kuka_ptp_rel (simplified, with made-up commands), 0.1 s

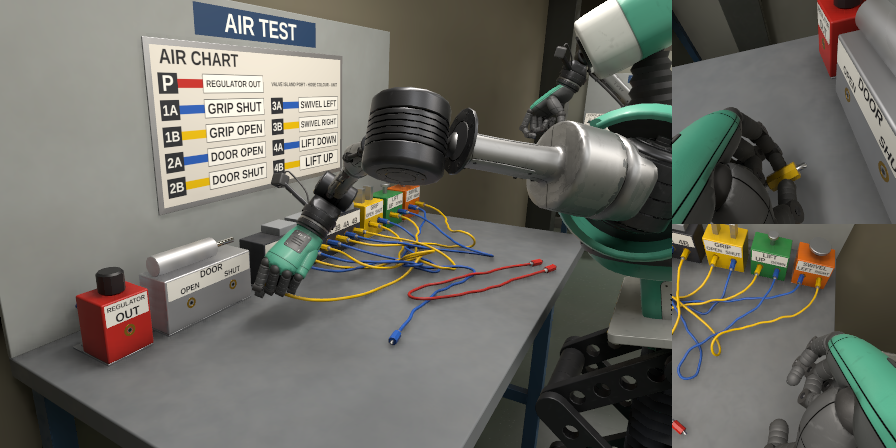R joints 141 109 -85 116 -74 108 -143, 308 -423 282, -19 40 -90, 93 -21 -29, 20, tips 16 22 106, 17 72 108, 6 43 74, -10 40 66, -22 40 59. L joints 119 41 -125 94 -113 89 -16, 597 313 50, 41 5 -91, 20 -98 4, 1, tips 19 -35 106, 19 -57 107, 6 -45 62, -10 -43 56, -22 -42 51. Torso joints 196. Base. Camera 35 917 404, 54 -80 -27, -83 -56 0

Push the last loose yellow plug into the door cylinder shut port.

R: PTP_REL {A1 0.07, A2 -0.05, A3 0.12, A4 -0.01, A5 0.07, A6 0.12, A7 0.08}
R: GRIP(20.6)
L: PTP_REL {A1 -0.42, A2 -1.38, A3 -0.38, A4 -2.56, A5 0.11, A6 -1.96, A7 -1.68}
L: GRIP(0.5)
